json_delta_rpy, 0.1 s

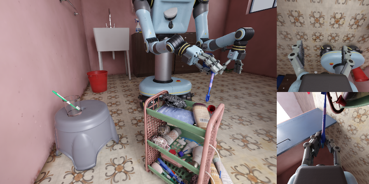R 725 -90 494, 80 38 -46, -53 9 -84, 10. L 481 241 411, -18 0 -98, 0 -100 0, 104. Camera 1143 -490 599, -92 19 -35, 22 98 -3

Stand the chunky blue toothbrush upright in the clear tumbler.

{"right": {"position": {"x": -1.5, "y": -1.0, "z": 2.8}, "grip": 0.00}}
